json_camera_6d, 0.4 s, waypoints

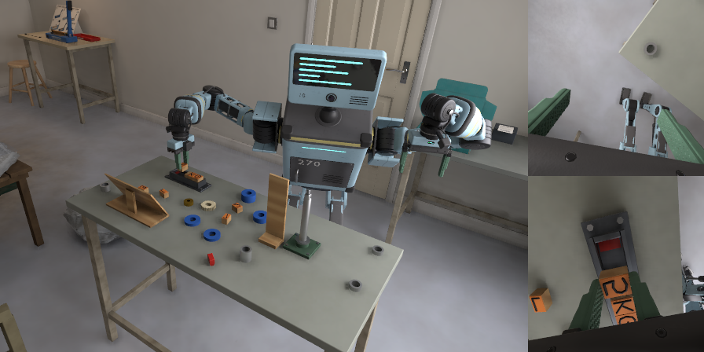R -342 -49 1662, -4 87 49, 55 -39 74, 33. L 497 -18 1254, -4 87 49, -99 -11 12, 110. Base. Camera 858, 5 -87 -49
{"right": {"position": [-0.342, -0.049, 1.662], "rotation": [-0.836, -0.297, 0.461, 0.547, -0.387, 0.742], "gripper": 0.033}, "left": {"position": [0.497, -0.018, 1.254], "rotation": [-0.156, 0.478, -0.864, -0.987, -0.113, 0.116], "gripper": 0.110}, "base": [0.000, 0.000, 0.000]}

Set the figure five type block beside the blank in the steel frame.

{"right": {"position": [-0.337, -0.030, 1.667], "rotation": [-0.834, -0.308, 0.458, 0.550, -0.389, 0.739], "gripper": 0.022}, "left": {"position": [0.497, -0.018, 1.254], "rotation": [-0.155, 0.475, -0.866, -0.987, -0.118, 0.112], "gripper": 0.110}, "base": [0.000, 0.000, 0.000]}
